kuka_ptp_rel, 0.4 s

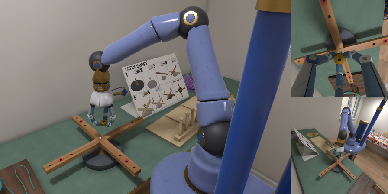R joints 29 31 62 108 -33 59 -90, 468 142 986, 3 2 -100, -73 69 -1, 25, tips 0 -20 146, 18 10 146, -19 10 146. Torso joints 530. Base. Camera -169 472 1471, 67 -58 -47, -65 -76 1

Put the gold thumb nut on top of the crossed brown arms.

PTP_REL {A1 -3.90, A2 2.39, A3 -1.24, A4 -2.38, A5 -0.98, A6 1.43, A7 0.86}
GRIP(10.3)
SET_index({index_x -0.5, index_y 1.0, index_z 0.4})
